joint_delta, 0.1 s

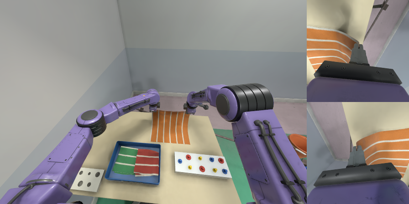R joints 120 -8 -4 76 13 -31 -78, 654 -230 936, 31 -6 -95, -95 4 -31, 2. L joints 81 9 86 57 -85 -81 -16, 661 28 934, 31 -3 -95, 95 -3 31, 2. Torso joints 816. Base. Head 3 44. Camera 133 4 1536, 72 4 -70, 5 -100 0

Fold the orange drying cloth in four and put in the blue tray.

R524492499554511537476498 L505528489564494495541498 T499 B500500500
